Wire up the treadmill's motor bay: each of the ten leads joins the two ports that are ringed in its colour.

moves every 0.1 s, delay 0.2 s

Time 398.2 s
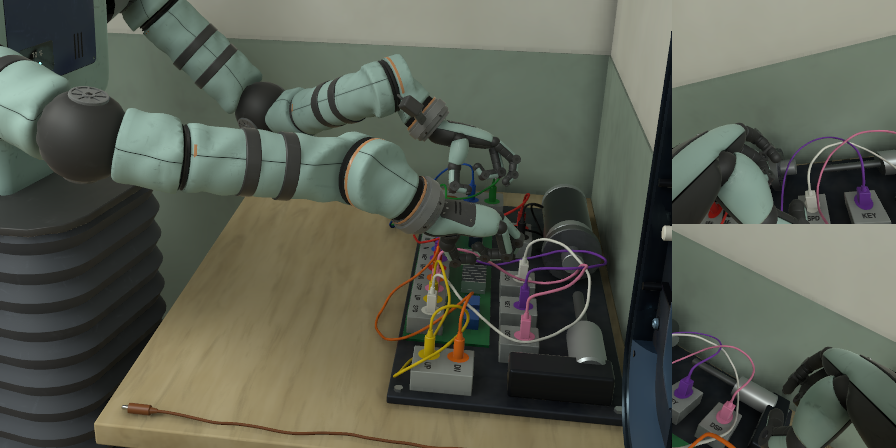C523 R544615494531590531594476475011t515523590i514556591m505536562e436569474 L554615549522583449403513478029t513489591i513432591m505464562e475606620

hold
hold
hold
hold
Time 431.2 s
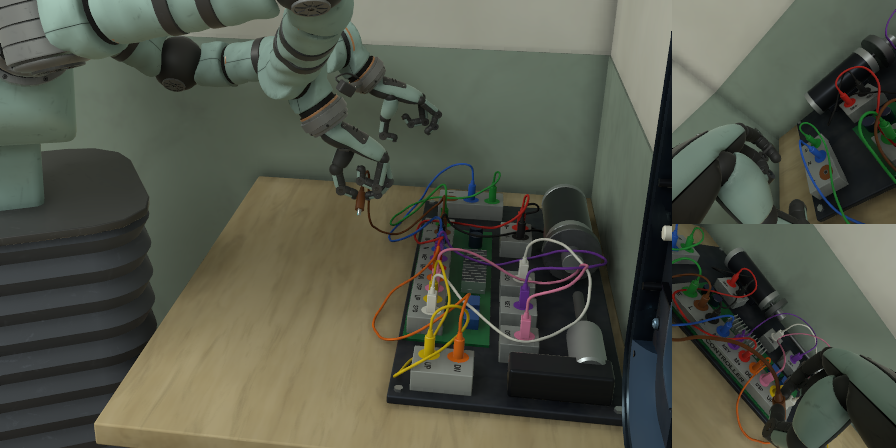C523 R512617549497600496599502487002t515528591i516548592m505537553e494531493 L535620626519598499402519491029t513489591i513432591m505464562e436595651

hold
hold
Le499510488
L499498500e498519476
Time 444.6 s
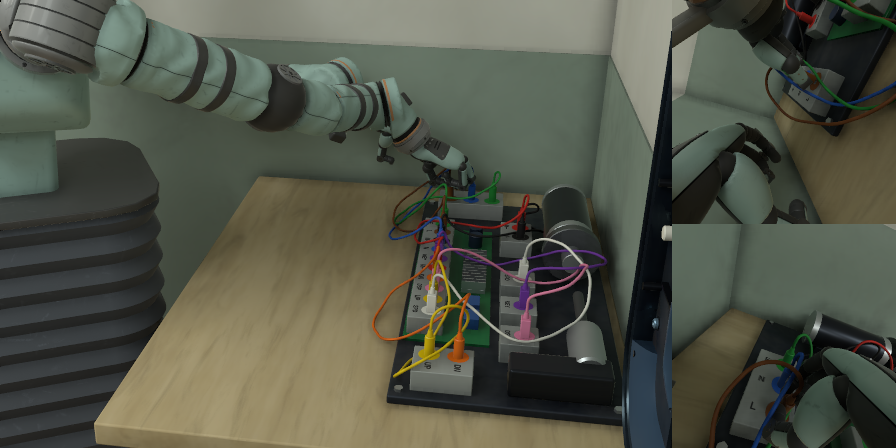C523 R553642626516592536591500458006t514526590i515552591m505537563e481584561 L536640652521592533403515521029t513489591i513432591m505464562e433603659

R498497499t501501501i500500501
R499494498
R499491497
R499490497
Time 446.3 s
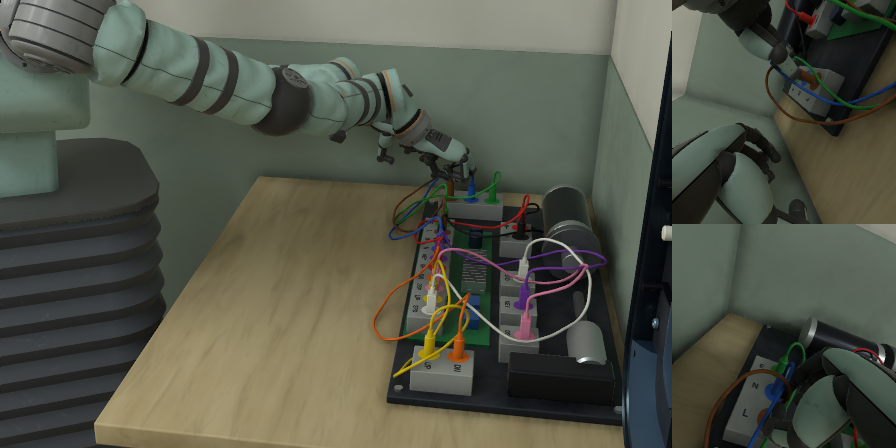C523 R553639625516592535591500458000t515530590i516547591m505537562e483584558 L536640652521592533403515521029t513489591i513432591m505464562e433603659

Rt500501501i499502501m500500501
Ri499503501
R498499499
R499500499
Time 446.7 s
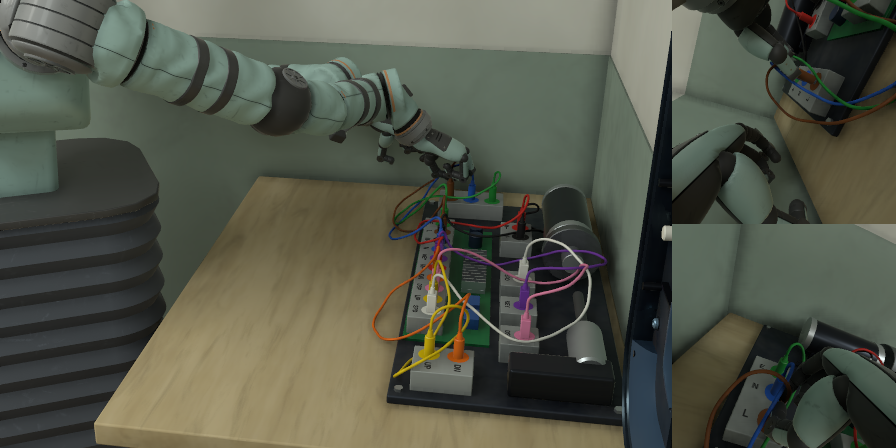C523 R553638625516592535591500458000t515531591i515547592m505536562e483584558 L536640652521592533403515521029t513489591i513432591m505464562e433603659

R499500500
R499501500
R499502499i500499500
R499503498t499499500
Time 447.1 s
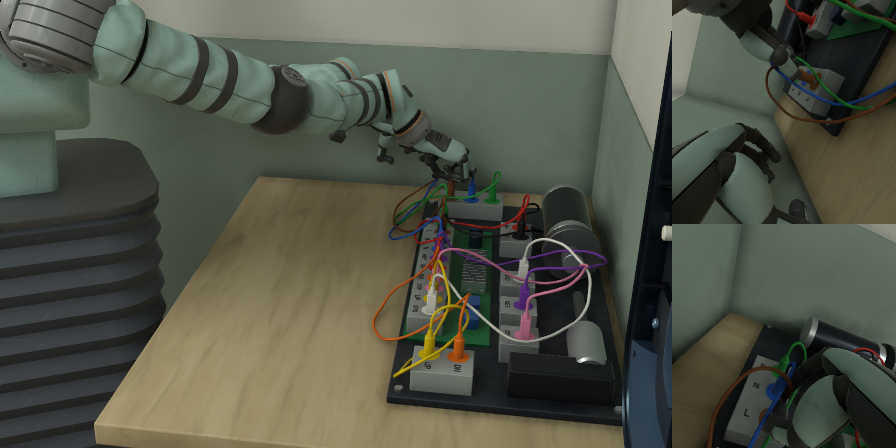C523 R553639625516592535591500459000t515532590i515549592m505537562e482584559 L536640652521592533403515521029t513489591i513432591m505464562e433603659

R499505498
R499507499
R499508499t499499501
R499506499
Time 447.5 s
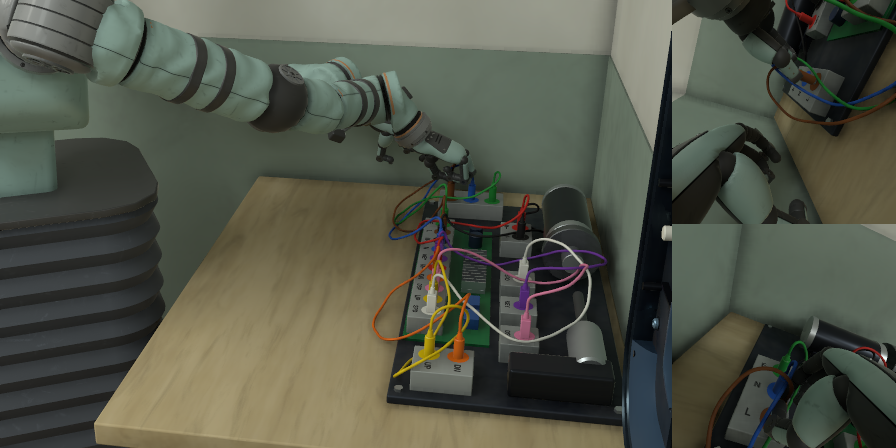C523 R553640625516592535591500459000t515531590i515548591m505537562e481584560 L536640652521592533403515521029t513489591i513432591m505464562e433603659

R498507498t499499501
Rt500503499i501497499m500500499
Rt500507497i501493497m500500497
Rt501511495i502489494
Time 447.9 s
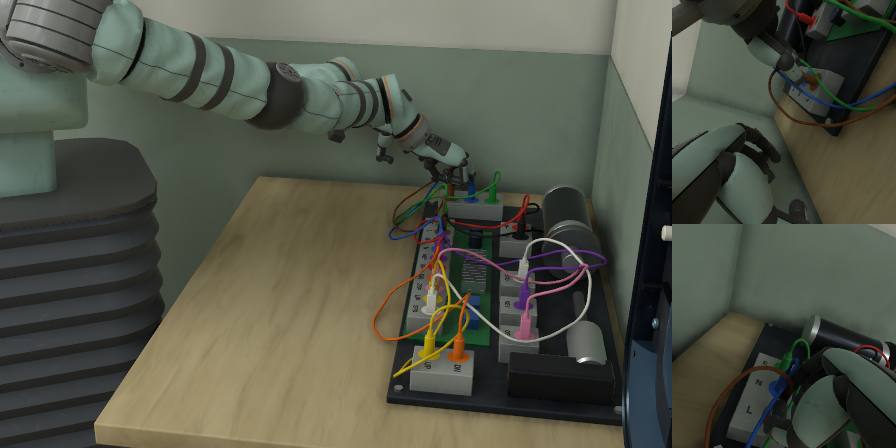C523 R553641625516592535591500459000t516531589i516548590m505537562e481584561 L536640652521592533403515521029t513489591i513432591m505464562e433602659

Rt501514493i502486492m500500497
Rt501515492i503485492m500500497
hold
R499505498t501512494i502488494
R499501498500500500500t500504498i500496498m500500501
R498497498t500499500i501500500
R498497498500500500500t500498500i500501500
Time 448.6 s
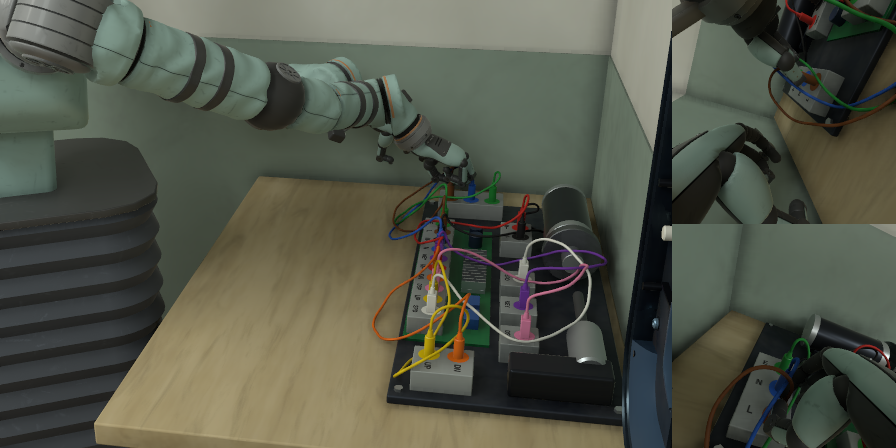C523 R553641625516592535591500459000t516531589i516548590m505537557e481584561 L536640652521592533403515521029t513489591i513432591m505464562e433603659

R498494498t500497500i500502500m500500501
R495476494t500497500i500504500e511498484
R492458489t500495501i500506501m500500501
R486456482499499500500t499495501i499506501m500500502
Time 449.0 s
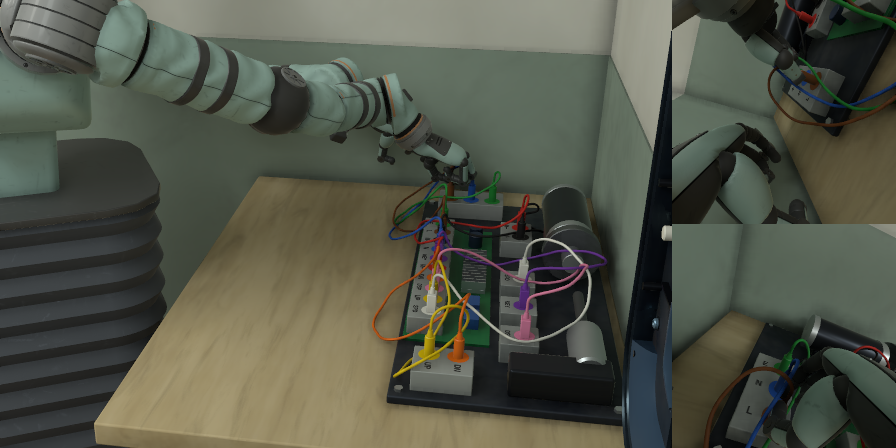C523 R553639625516592535591500459001t516529589i516549590m505537559e484584556 L537640652521592533403515521029t513489591i513432591m505464562e433603659

R482462477498497500500m500500503
R481475480495492500500t499497501
R482487486493487500500
R489492491494484499500
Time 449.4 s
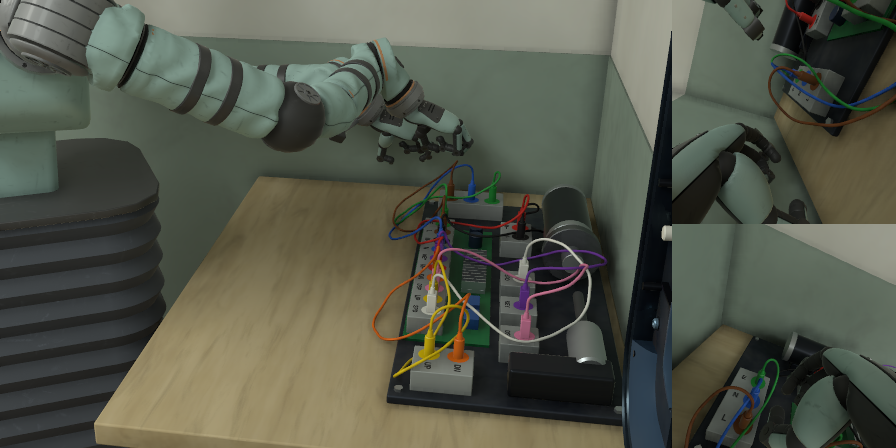C523 R547622617515593533593498462009t515524589i515555591m505537561e488587541 L536640652521592533403515521029t513489591i513432591m505464562e433603659

R496491494495483499500e508492482
R500490494495482499500
R502490492496482499500
R503491491496482499500
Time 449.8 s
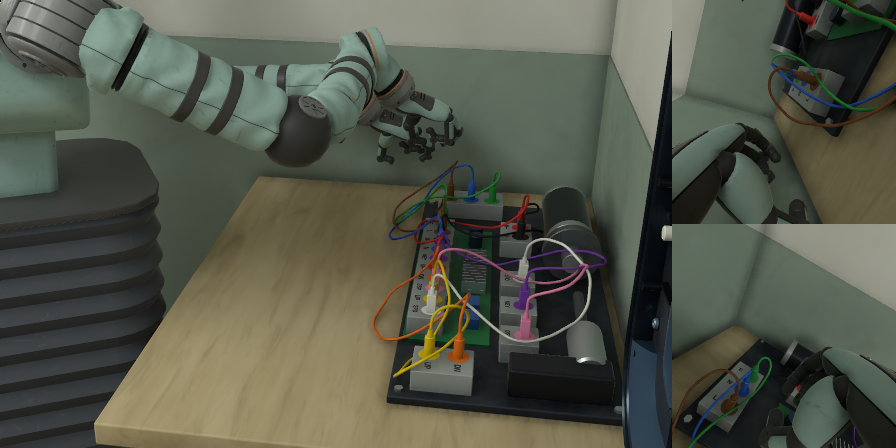C523 R543619614510596528599494486011t515523590i515556591m505537562e491586533 L536640652521592533403515521029t513489591i513432591m505464562e433603659

R504492491496482499500 L498495498501500499500
R505493491496483499500 L496479493502499495500
R505494490497483499500 L494463486504498492500
R505494489497482499500 L490462475506497490500
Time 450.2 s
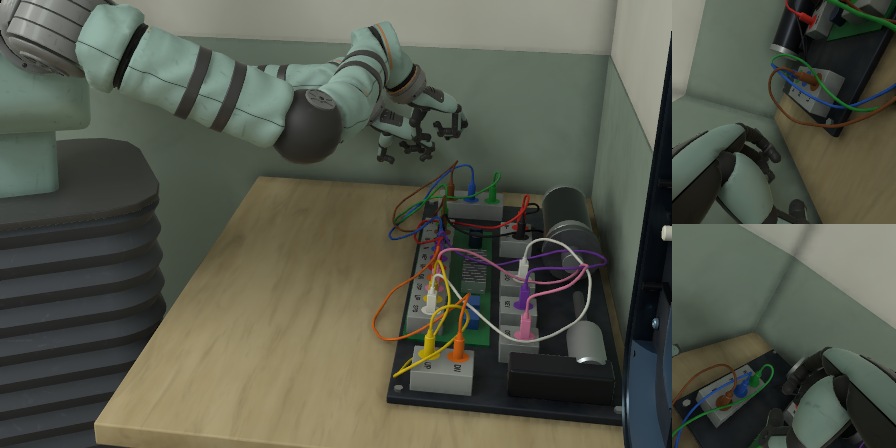C523 R545616610504597523599492513011t515523590i515556591m505537562e493582525 L536639652522591534404516521029t513489591i513432591m505464562e432604659

R506495489496482498500 L487470464506497489500e496507492
R507496489496483498500 L485483456506498489500e497505493
R507498489496483499500 L484494453506498490500e498507487
R506499490496482499500 L483497451505498490500e497511477
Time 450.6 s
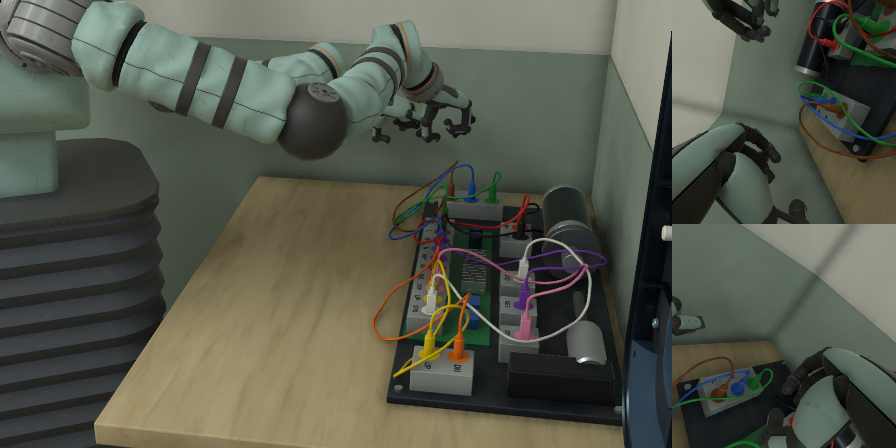C523 R548614605501598518591492540011t515523590i515556591m505537562e495578519 L532624639534584542406529519029t513489591i513432591m505464562e430607656

R506498490496482498500 L483496451505498490500e496512471
R506498490496482498500 L483491452505498490500
R506499491496483499500 L484488454506497489500
R505500492496483499500 L486488461507497488500
